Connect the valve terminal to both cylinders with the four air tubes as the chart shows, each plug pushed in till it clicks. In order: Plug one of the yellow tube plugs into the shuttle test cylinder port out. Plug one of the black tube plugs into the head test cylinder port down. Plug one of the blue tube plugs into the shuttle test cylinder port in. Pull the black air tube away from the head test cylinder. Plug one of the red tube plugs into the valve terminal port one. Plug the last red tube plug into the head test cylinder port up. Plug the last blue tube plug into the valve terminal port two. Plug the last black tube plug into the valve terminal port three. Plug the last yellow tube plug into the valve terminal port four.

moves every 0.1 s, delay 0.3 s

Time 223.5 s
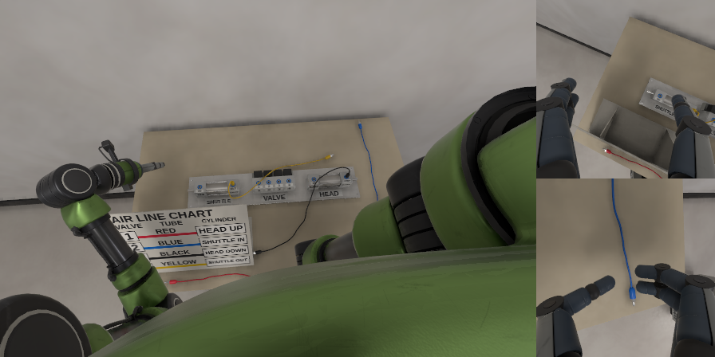C566 R612724288525593526597474502025t500478630i512520631m488520631e532651264 L405661325473587540591510541126t500575645i512426647m488426647e444653231 E481567

R507509487491501505500
hold
R501502497
R500500498
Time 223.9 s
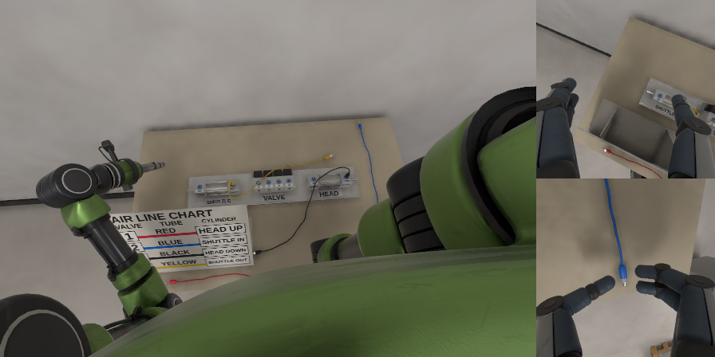C566 R618730277519598506598480505025t500478630i512520631m488520631e541652265 L405661325473587540591510541126t500575645i512426647m488426647e444653231 E481567

hold
hold
R498510500500499500500
R497519500500498500500
R497524500
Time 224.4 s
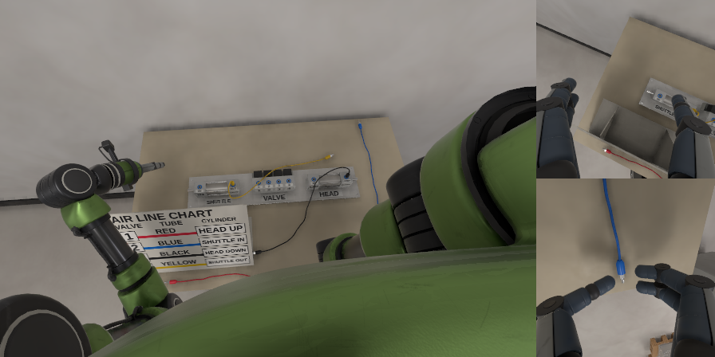C566 R619731276517599501598483505025t500478630i512520631m488520631e544653265 L405661325473587540591510541126t500575645i512426647m488426647e444653231 E481567

R499522500
R500517500
R500512500t500504500i500497500m500496500
R500507499t500502499i500498499m500498499
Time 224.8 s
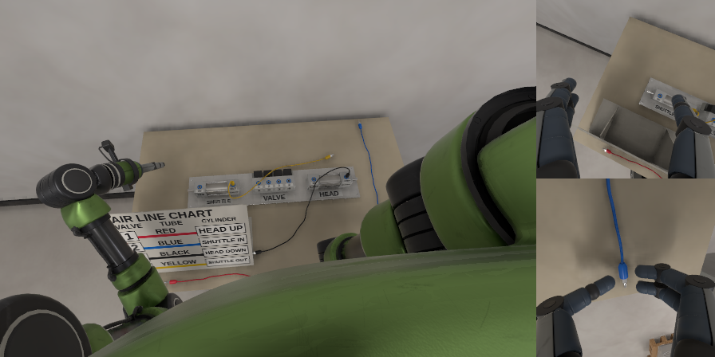C566 R618736276517599501598483506025t500478630i512520631m488520631e544653265 L405661325473587540591510541126t500575645i512426647m488426647e444653231 E481567

R500504499t500503500i500496500m500497500
R500503499t500505500i500495500m500495500
R500503499i500495500
Rt500504501i500495500m500495500
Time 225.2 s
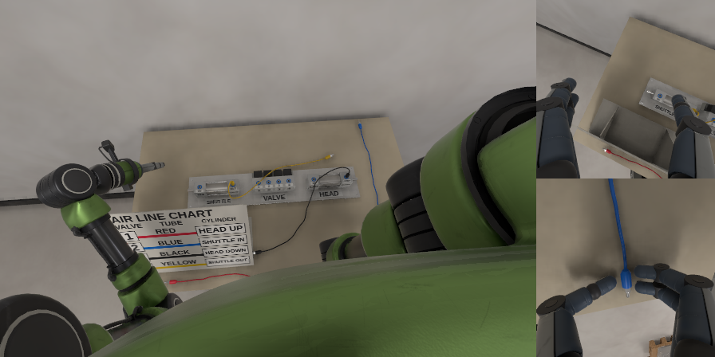C566 R618741276517599501598483507020t500481629i512518631m488518631e546653265 L405661325473587540591510541126t500575645i512426647m488426647e444653231 E481567

Rt500504501i500495500m500495500
Rt500499501i500495500m500499500
Rt500501500i500499499m500499499
Rt500503498i500497498m500497498
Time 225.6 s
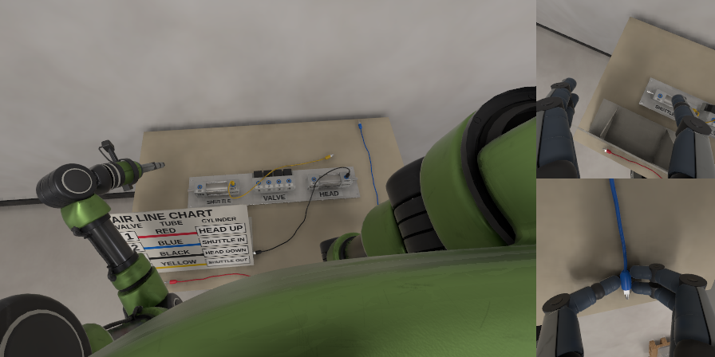C566 R618741276517599501598483507010t500486629i512513631m488514631e546653265 L405661325473587540591510541126t500575645i512426647m488426647e444653231 E481567

Rt500506497i500496497m500494497
R500500500t500507496i500495497m500494497
R500496500
R500490500t500506497i500495497
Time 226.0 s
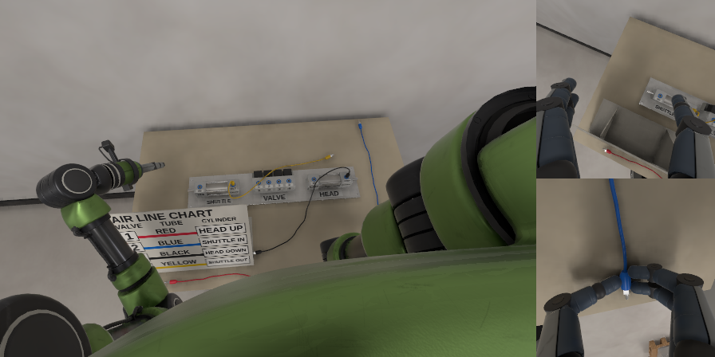C566 R618741276517599501598483507008t500487629i512511631m488513631e546653265 L405661325473587540591510541126t500575645i512426647m488426647e444653231 E481567

R500482499t500504498i500496498m500496498
R500475503502500498500
R500468511507500494500
R499461522512500491500
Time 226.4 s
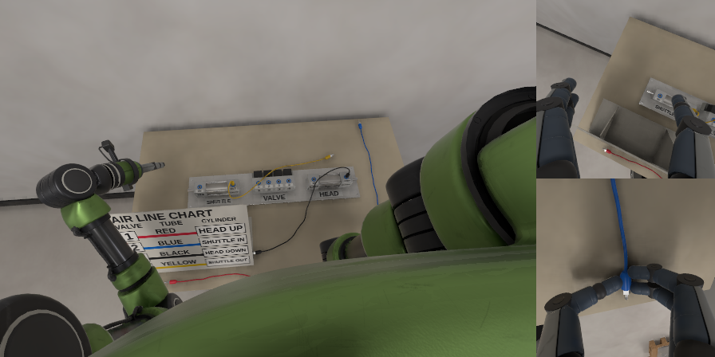C566 R618740276517599501598483507007t500488628i512511631m488512630e546653265 L405661325473587540591510541126t500575645i512426647m488426647e444653231 E481567

R498454532516501488500
R499448538517501488500
R499445542517500488500t500505498i500495498m500495498
R500443543517500489500t500506497i500494497
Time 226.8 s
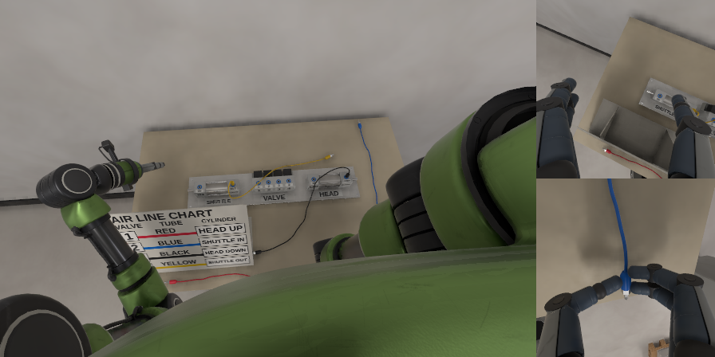C566 R618732279521597507597478506007t500488628i512511631m488512630e540652265 L405661325472587540591510541126t500575645i512426647m488426647e444653231 E481567

R499443544517499490500
R499443544516499492500
R498443543516499493500m500494497
R498443543515498494500
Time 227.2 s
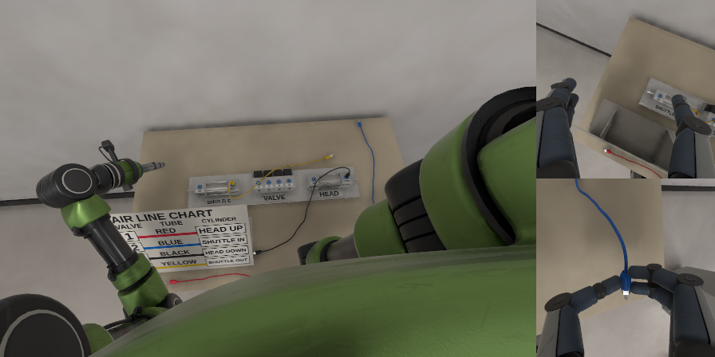C566 R618713294535590525593464499007t500488628i512511631m488512630e530651262 L405661325473587540591510541126t500575645i512426647m488426647e444653231 E481567

R497443543515498494500
R496443543515498494500
R495443542514497495500
R494443542514497496500
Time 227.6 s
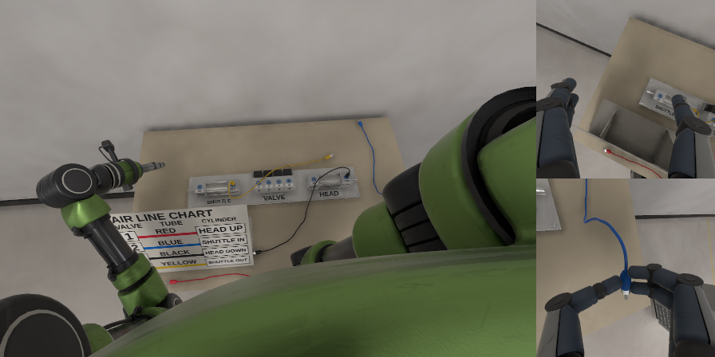C566 R618697306541583538591458495007t500488628i512511631m488512630e529650260 L405661325473587540591510541126t500575645i512426647m488426647e444653231 E481567

R492442542514496497500
R489443542514495497500
R486444542514494498500
R480447542513493499500
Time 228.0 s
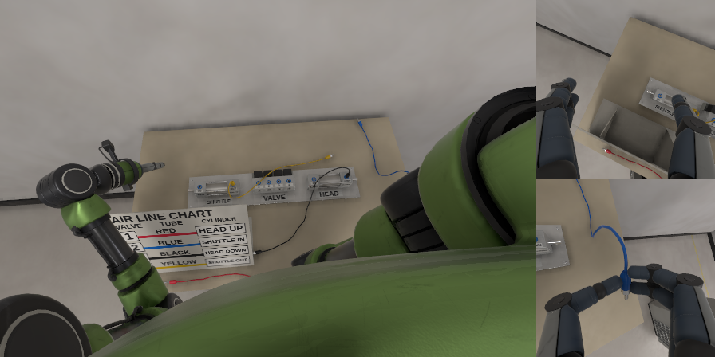C566 R616679320544574550588454490007t500488628i512511631m488512630e530651258 L405661325473587540591510541126t500575645i512426647m488426647e444653231 E481567

R472452541513491501500
R462458540511489503500
R454465538510486505500
R447472535509485506500
